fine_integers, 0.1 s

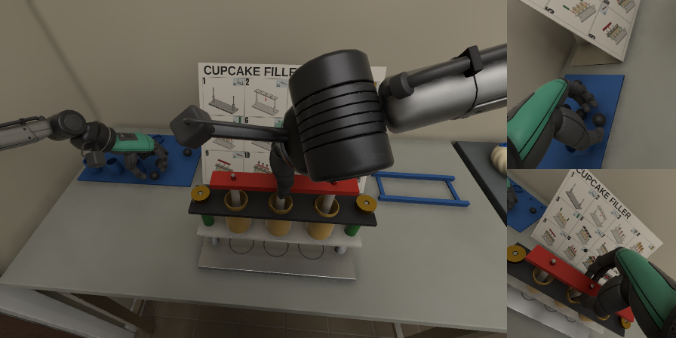R 358 21 1033, 1 2 -100, 99 12 1, 23, tips 15 28 124, 23 66 125, 6 66 125, -10 43 56, -22 42 51. L 495 370 836, 0 0 -100, -76 65 -1, 35, tips 15 -22 124, 24 -72 125, 6 -72 125, -10 -40 66, -22 -39 60. Base. Head 11 43. Camera 124 16 1321, 65 14 -75, 19 -98 -2
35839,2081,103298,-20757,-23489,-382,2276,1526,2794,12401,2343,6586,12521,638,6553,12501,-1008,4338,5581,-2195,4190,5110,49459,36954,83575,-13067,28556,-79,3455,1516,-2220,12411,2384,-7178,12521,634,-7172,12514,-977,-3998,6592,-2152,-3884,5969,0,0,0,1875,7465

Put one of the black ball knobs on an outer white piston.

35798,2079,103247,-20753,-23489,-383,820,1638,4641,11817,2240,5722,12247,595,5580,12113,-1020,4366,5561,-2146,4141,5143,49475,36964,82236,-13060,28550,-71,3509,1531,-2184,12411,2326,-7228,12519,631,-7195,12512,-983,-3997,6549,-2133,-3881,5973,3,7,1,1878,7465
